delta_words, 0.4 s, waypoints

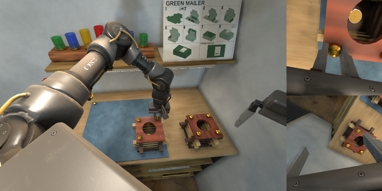R 319 296 137, 0 100 0, -73 0 68, 110. L 84 594 393, 0 100 0, -100 0 -1, 23. Base. Head 32 46. Camera 764, 0 72 70, 100 0 0

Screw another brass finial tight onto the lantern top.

R right 0 L right 0 ccw 38 open 15 B500500500
